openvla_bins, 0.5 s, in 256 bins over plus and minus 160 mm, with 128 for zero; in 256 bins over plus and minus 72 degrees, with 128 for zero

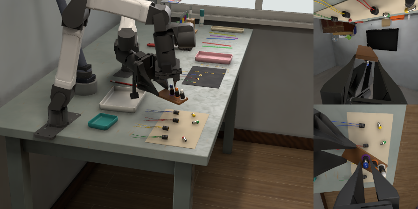R 46 -65 1671, 14 86 49, 99 -11 -9, 19. L 14 -47 1710, 68 49 -54, 73 -45 52, 41. Camera 714, 3 -92 -38

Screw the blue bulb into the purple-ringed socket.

129 128 127 114 44 80 64 128 128 128 128 128 128 105
